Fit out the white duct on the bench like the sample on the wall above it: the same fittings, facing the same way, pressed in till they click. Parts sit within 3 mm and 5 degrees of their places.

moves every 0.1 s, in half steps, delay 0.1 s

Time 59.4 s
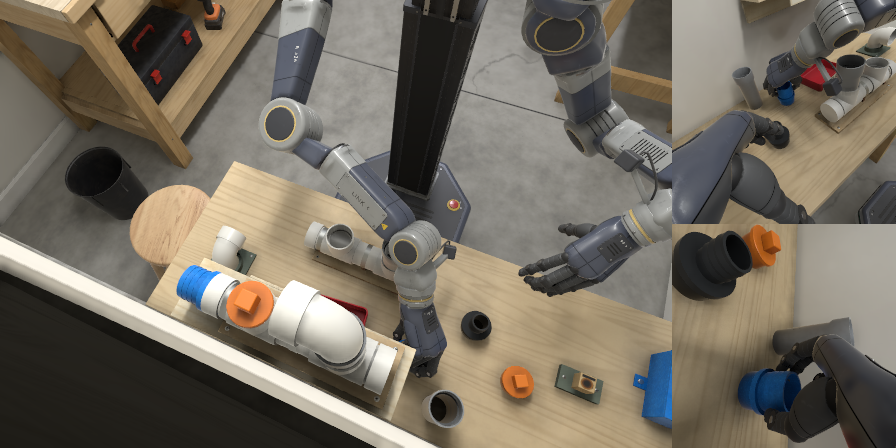C565 R518710278460587471559500419040t516520624i524576625m506575625r490540563l479539557e467655368 L579682317469591529569500573096t515512623i521394624m504394625r487393622l472396602e615681382

Rm499480493r500500497
Rt504538486r500500497l501501498
hold
R498496502r500501498l500501498
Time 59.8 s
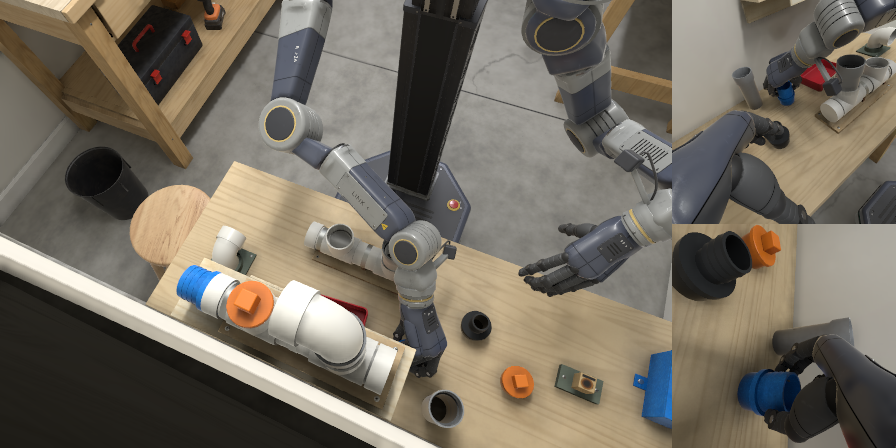C565 R518710278460587471559500419039t515520624i525575625m506575625r491540559l479540554e467655368 L579682317469591529569500573096t515512623i521394624m504394625r487393622l472396602e615681382

R498480502500502500500e495486494
R495460507502504496500
R478444524509514485500r499501499l500501499
R460436546514524475500
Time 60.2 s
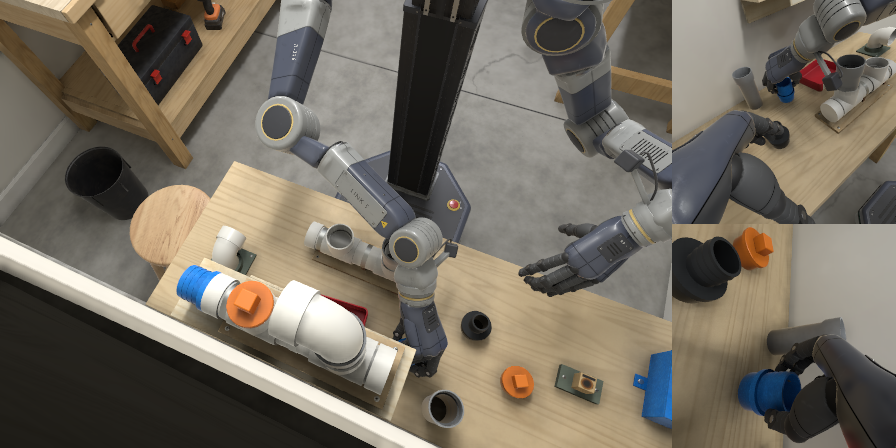C565 R517705278461587472558500419039t515520624i525575625m505575625r491540558l479541552e465653368 L579682317469591529569500573096t515512623i521394624m504394625r487393622l472396602e615681382

R444436562515528470500
R437444575515532468500r500501499e429516537
R435450579513536469500
R436454581509538467500
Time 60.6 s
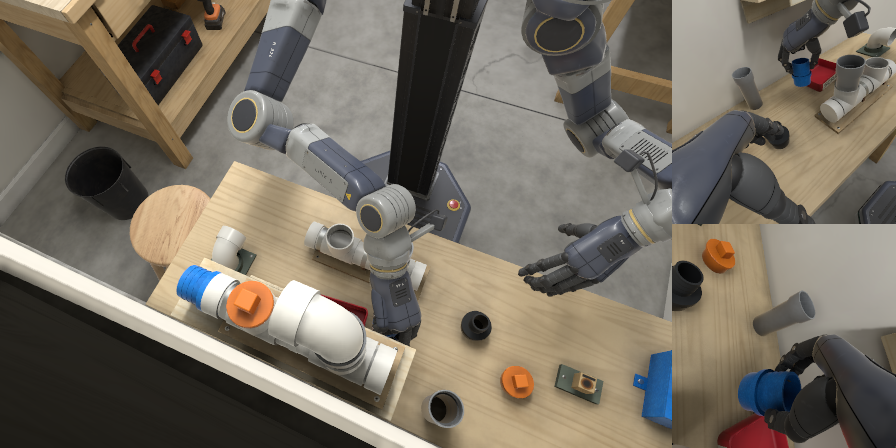C565 R507693291477596488540498408039t515520624i524575625m505575625r490541557l478541552e451655374 L579682317469591529569500573096t515512623i521394624m504394625r487393622l472396602e614681382

R434460585507538467500
R432462585505538465500e455544573
R432466587502538464500e462548584
R430472589502538464500e477554597
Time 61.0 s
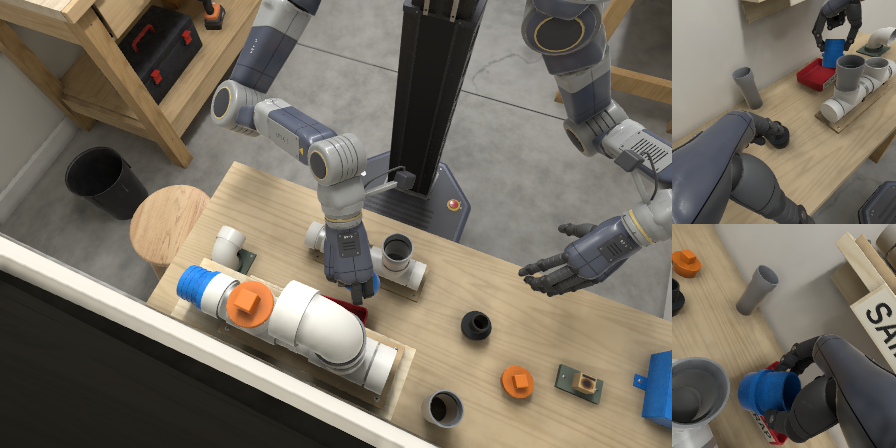C565 R494683309500600495511495401039t515520624i524575625m505575625r490542556l478541551e439665389 L579682317469590529569500573096t515512623i521394624m504394625r487393622l472396602e615681382

R428478589500534462500e495560611
R429486591496530460500e514566627
R427498592496524458500
R424510588496518456500
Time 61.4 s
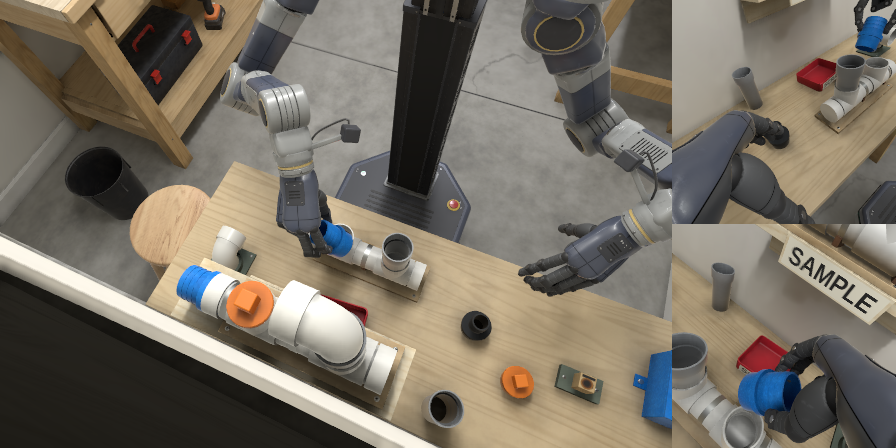C565 R479679328528596490484494401039t515520624i524575625m505574625r490542556l478541551e438678414 L579682317469591529569500573096t515512623i521394624m504394625r487393622l472396602e614681382

R423528580494514456500
R424546570492510455500
R429566553492506455500
R435582537492504459500
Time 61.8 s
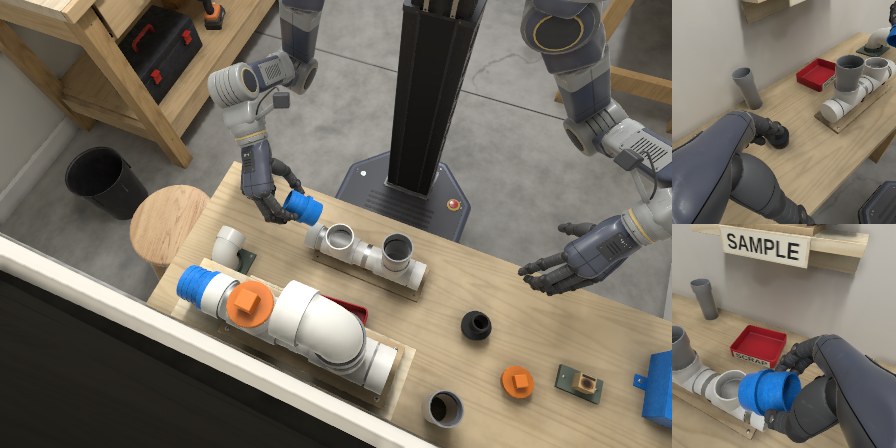C565 R463684346556580480471497404039t515520624i524575625m505574625r490542556l478541551e464692438 L579682318469591529569500573096t515512623i521394624m504394625r487393622l472396602e615681382

R448596521490506461500
R461600508491510465500
R482584498491514471500
R501562490492514477500
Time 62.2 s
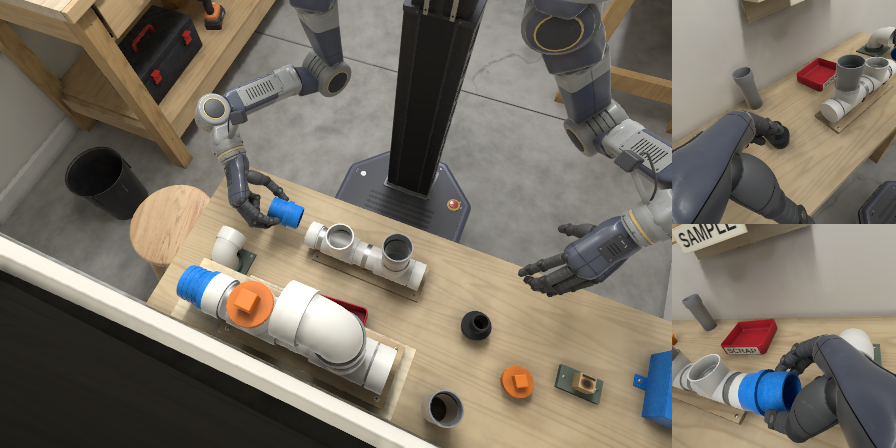C565 R452703350576558471465499406039t515520624i524575625m505574625r490542556l478541551e479693437 L579682317469591529569500573096t515512623i521394624m504394625r487393622l472396602e615681382

R519532486495508486500
R525508488
R518500494
hold
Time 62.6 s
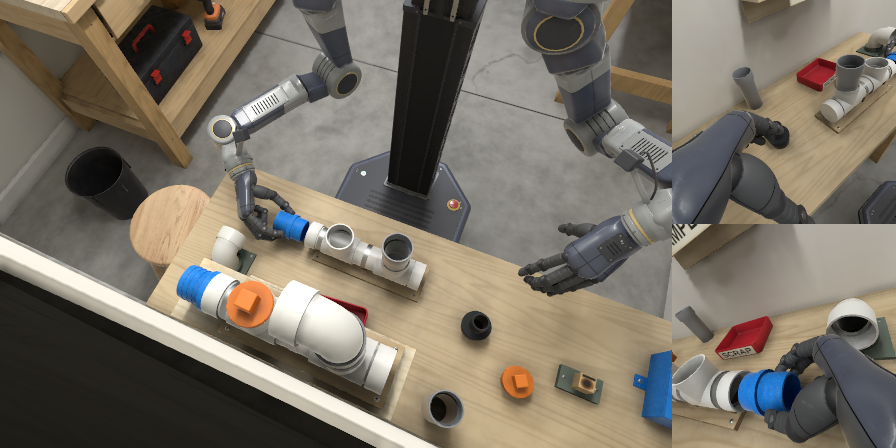C565 R455711347580547464459500409039t515520624i524575625m505574625r490542556l478541551e485693435 L579682317469591529569500573096t515512623i521394624m504394625r487393622l472396602e615681382

hold
hold
R500500502500502496500
R500502502497502494500
R506502499
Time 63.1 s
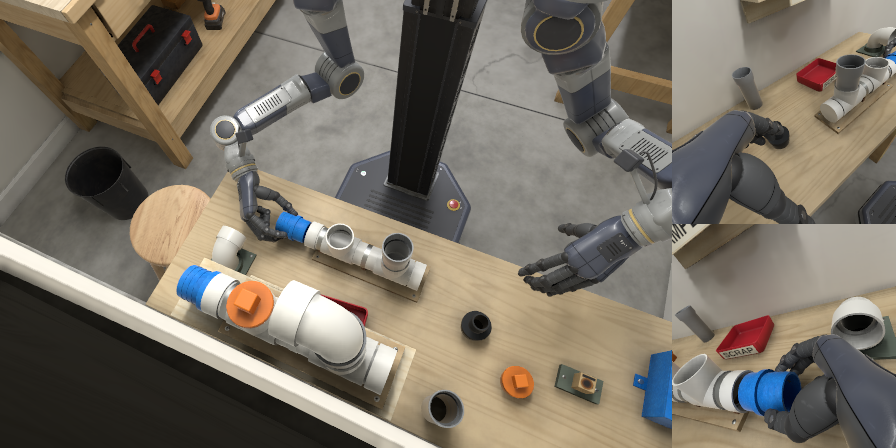C565 R456712347581547464459500409039t515520624i524575625m505574625r490542556l478541551e486693435 L579682317469591529569500573096t515512623i521394624m504394625r487393622l472396602e615681382

R514500497
R518498494i497478494m501481493r500501499
R516498494
R510498497
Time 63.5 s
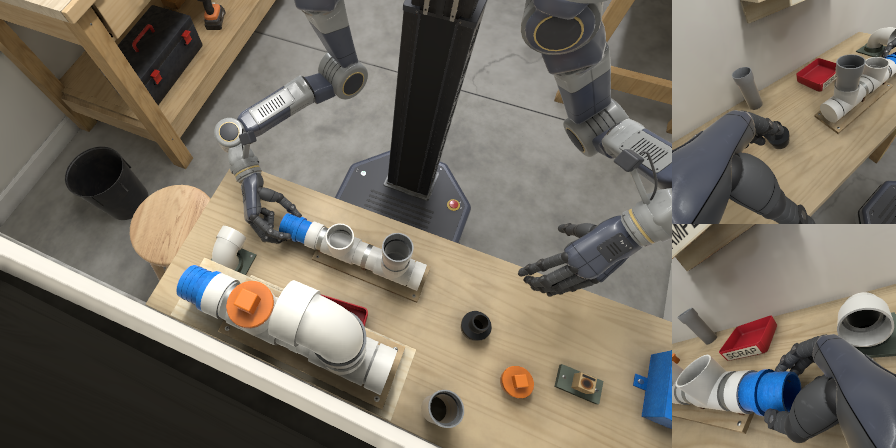C565 R459712346581545463459500409039t515520624i524575625m506575625r490542556l478541551e489692434 L579682317469591529569500573096t515512623i521394624m504394625r487393622l472396602e615681382

hold
hold
hold
R508500499
R518500494
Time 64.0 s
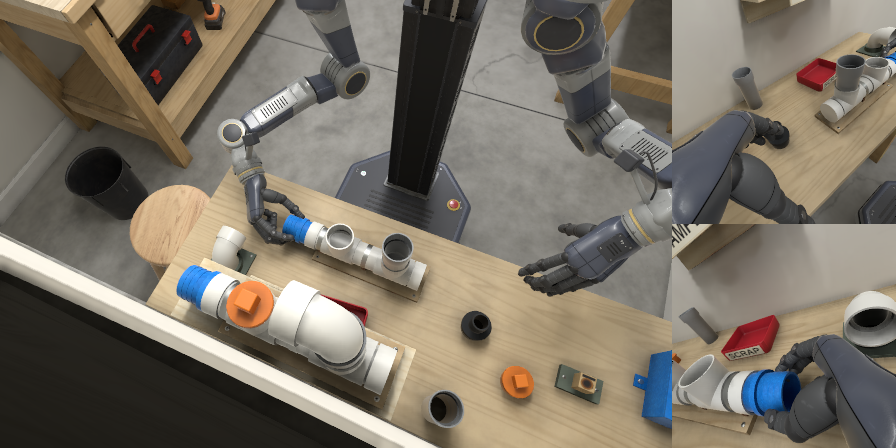C565 R460712345581545463459500409040t515520624i524575625m507575625r490543556l478541551e490692434 L579682317469591529569500573096t515512623i521394624m504394625r487393622l472396602e615681382

R520498494e517496492
R520498494500498498500e515498492
R519500492e510498497
R527500491t507539486m499481494
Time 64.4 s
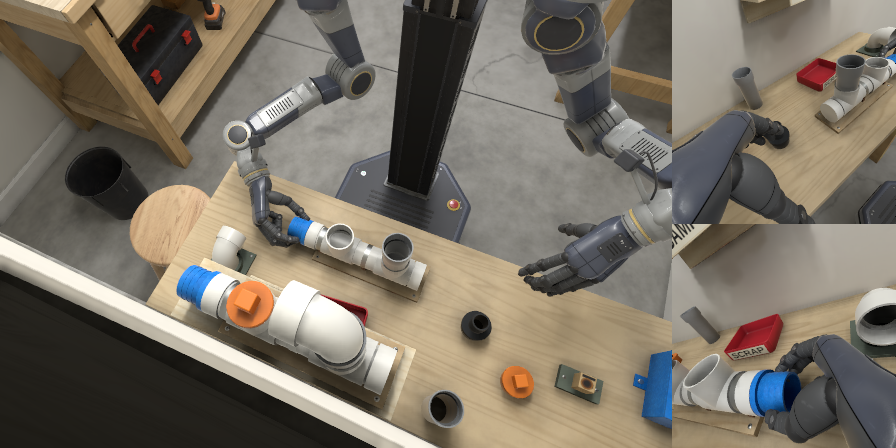C565 R463712343581545463458500409040t514520624i524574625m507575625r490543556l478541551e493692433 L579682317469591529569500573096t515512623i521394624m504394625r487393622l472396602e615681382

R535500488498496498500
R541500486
R541500486t506540486i498481495m499482494
hold
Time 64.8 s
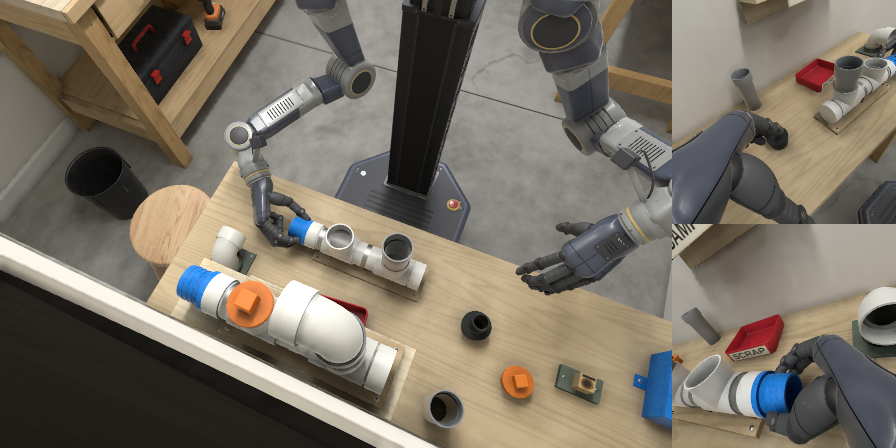C565 R464712343581545462458500409039t512519624i524573625m506573624r490543556l478541551e494691433 L578682318470591529569500573096t515512623i521394624m504394625r487393622l472396602e614681382

hold
R525500493
R516500498500496498500
R506500501500498500500
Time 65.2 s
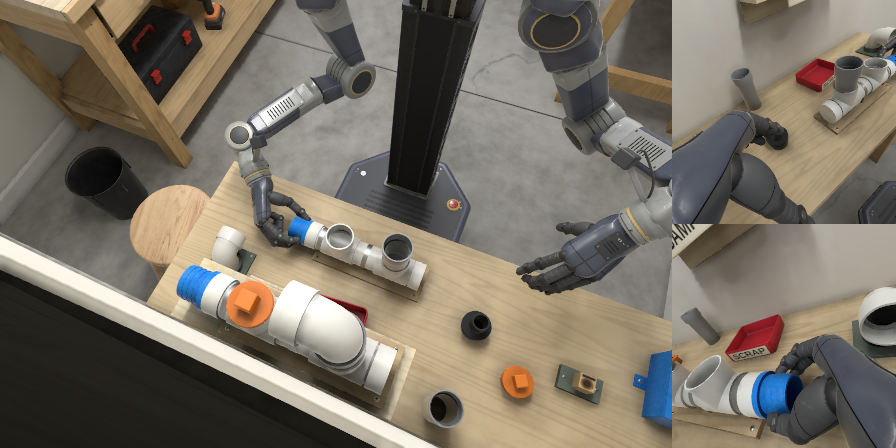C565 R464712343581545463458500409039t511518624i524573625m505573624r490543556l478541551e493691433 L578682318469591529569500573096t515512623i521394624m504394625r487393622l472396602e614680382

R501500506
R497500506498500500500
R493500507
hold
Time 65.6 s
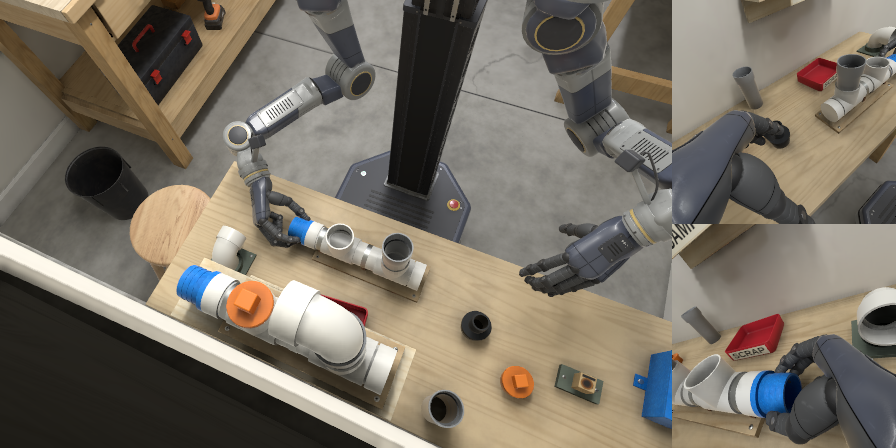C565 R463712343581545463458500409039t513519624i524573625m506574624r490543556l478541551e493692433 L579682317469591529569500573096t515512623i521394624m504394625r487393622l472396602e615681382

hold
hold
Lr500502500
Rt504539486i497480495m500481493 Li501500500m501500500r500520501l501508504
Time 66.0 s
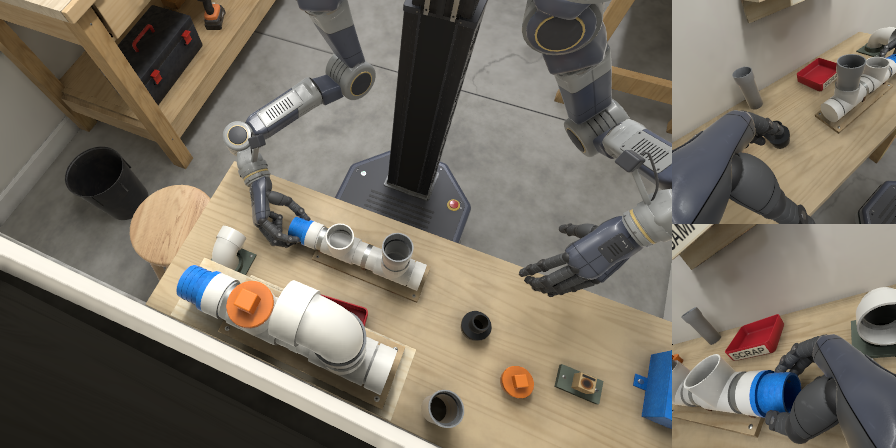C565 R463712343581545463458500409039t513519624i525574625m506574625r490543556l478541551e493692433 L579682317469591529569500573096t515512623i521394624m504394625r487393622l472396602e615681382

Li502500500m502500500r501552487l503537506
Lr502563458l507561486
Li502500500r502543447l506555457
Lr502515460l504527453
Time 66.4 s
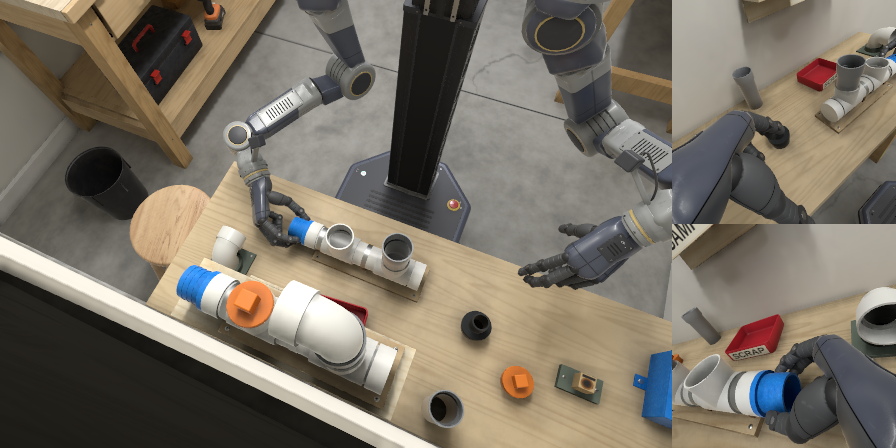C565 R463712343581545463458500409040t513519624i524574625m506574625r490543556l478541551e493692433 L579682317469591529569500573096t515512623i523395624m506394625r489455596l476448601e615681382

Lr501501486l501504471
Lr500500498l500499493
Rt503530492i498485497m499485496 L498498500t500496501i500507501m500504500r500500497l501500497
Rt501510498i499495499m500495499 L495502488498500498500t500488501i500515501m500512500l500500498
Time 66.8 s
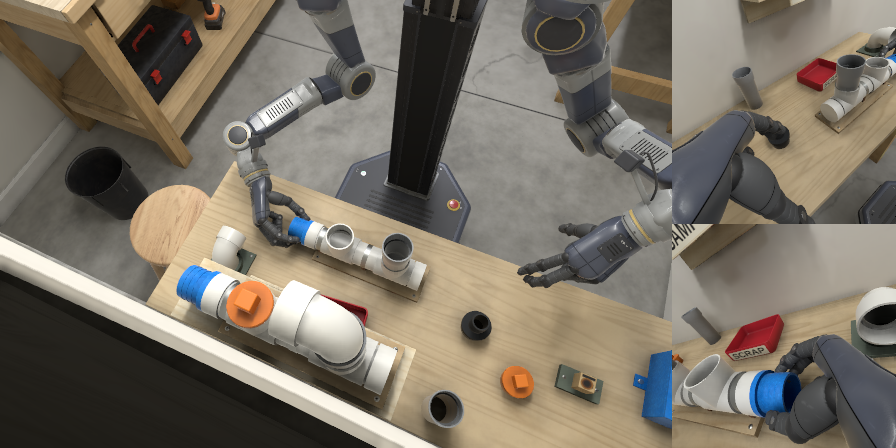C565 R463712343581545463458500409040t513519624i524574625m506574625r490543556l478541551e493692433 L579682317469591529569500573096t515512623i524395624m506394625r490460570l479461562e614681382

R494498505t500499500i500501500m500501500 L491506471498498496500t500489501i500514501m500512500
Rt500498500i500502500m500502500 L485510447495498494500t500487500i500511500m500512500
Rt500497500i500503500m500503500 L481512430495496492500t500488500i500511500m500512500
Rt500496500i500504500m500503500 L480516418493494489500t500487500i500511500m500512500
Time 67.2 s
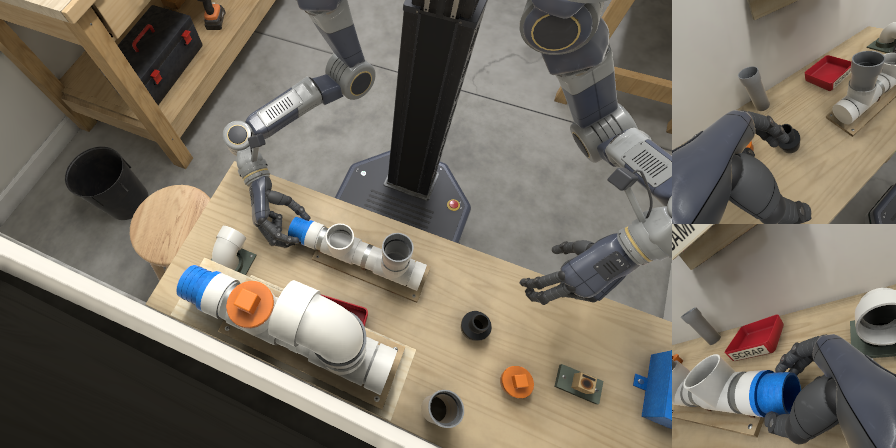C565 R463712344581545463458500409045t513517624i525576625m506577625r490543556l478541551e493692433 L576684308472592527568499573073t515498624i524412626m506408625r490460566l479461560e616679377

R494498505t501488500i500511500m500511500r500500503l500499502 L479520410490494485500t500488500i500509500m500512500e510472441
R483490512t501488500i499511500m500511500r500499503l500498505 L479524410490494483500t500496500m500505500e506470439
R470480517500498502500t501492500i499507500m500508500r500498507l500499504 L479528410488492479500t500497500m500505500e498474442
R466462525505492510500r500499504 L481528411480490478500t500498500i500503500m500502500e489482453
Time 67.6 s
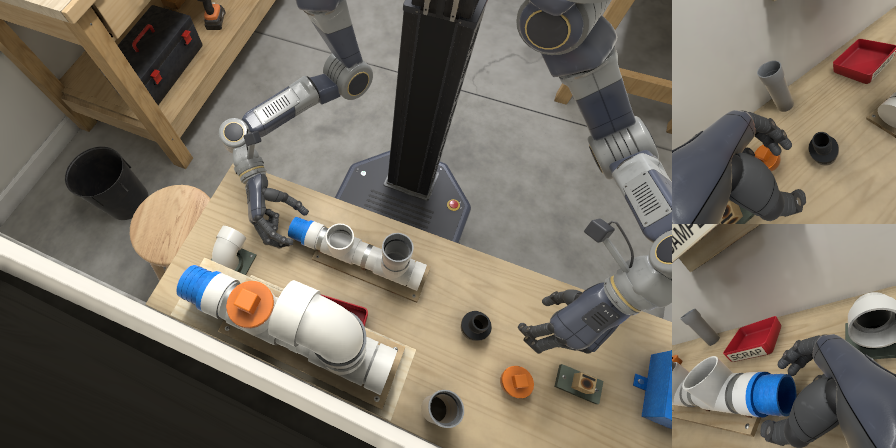C565 R460710345581545463458500409066t514506624i524587625m506587625r490542559l478540554e491692433 L572690287482596521565495576050t515486624i524422626m506420625r490460566l479461560e618673364

R467444533510486517500t501500500r500500504l500500502 L484528415474488478500t501486498i499508498m500507498r500500498l500499498e484490463
R457428534514480525500r500500503 L485532425476488478500t500497500i500502500m500502500r500500499l501500500
R445422534517474528500 L488534439478490482500t500501500i500497500m501499500l500500501
R431426531513476527500l501500502 L492532465485494489500t499506501r500500501
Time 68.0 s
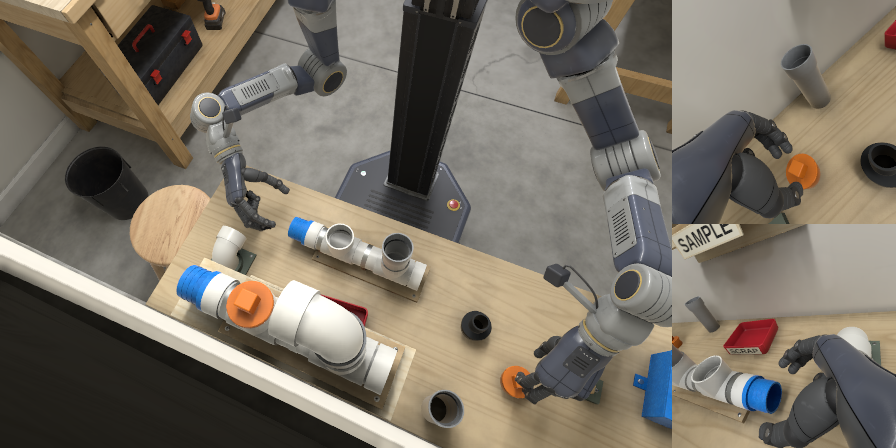C565 R451697352576560477470503405068t515505624i524588625m506588625r490541564l478540557e476693438 L569697268497600505558498582038t516479624i523427625m506425625r490460565l479461559e615670355

R420434528509482527500r500500502e359458520 L495532490
R416438528505484528500 L500518502
R417440530501486528500r500499501l500499501 L502506504
R417440532499488528500
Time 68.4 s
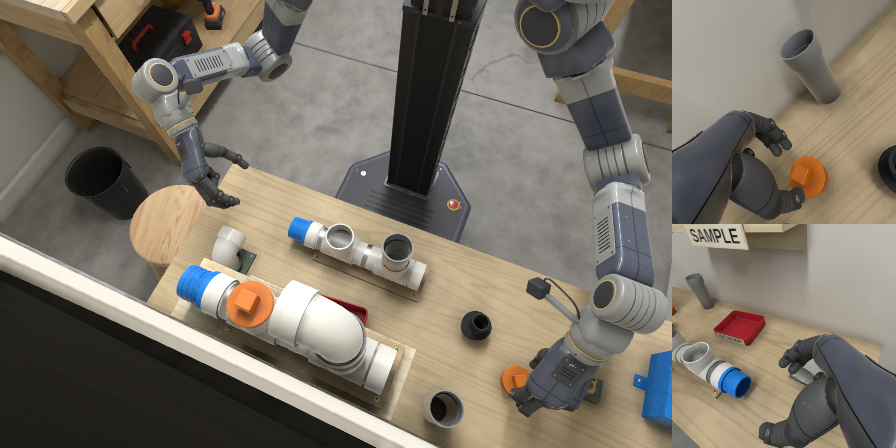C565 R432683359564577492483504402068t515505624i524588625m506588625r490541566l479540559e445684443 L569702265500600500556500583047t515484625i524422625m507422625r490460566l478461560e613671355

R419440534499490528500
R429440535499490526500
R441442536500490522500e447450513
R457454530499494514500e459458512
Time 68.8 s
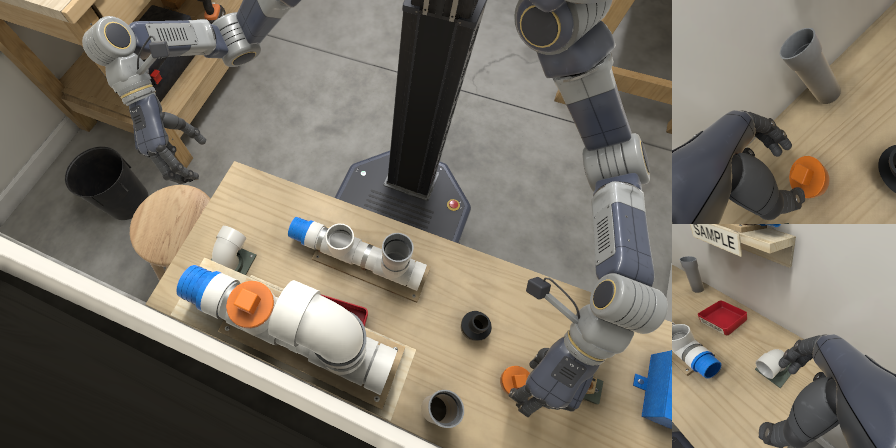C565 R415671366547588496491500400068t515505624i524588625m506588625r490540566l478539559e429673444 L569702265500600500556500583047t515484625i524422625m507422625r490460566l478461560e612672355

R472468521499496508500
R487484509
R498494502
hold
